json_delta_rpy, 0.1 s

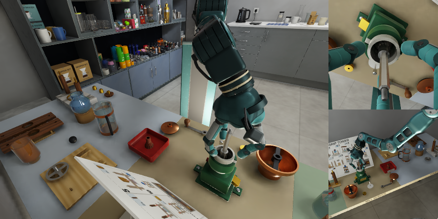R 591 38 151, 1 0 -100, -48 -88 0, 56, tips 0 -36 153, 32 18 153, -32 18 152. Base. Camera 873 -66 447, -81 -15 -56, -16 99 -3

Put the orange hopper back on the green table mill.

{"arm": {"position": {"x": 0.1, "y": 0.2, "z": 18.7}, "grip": 0.49}}
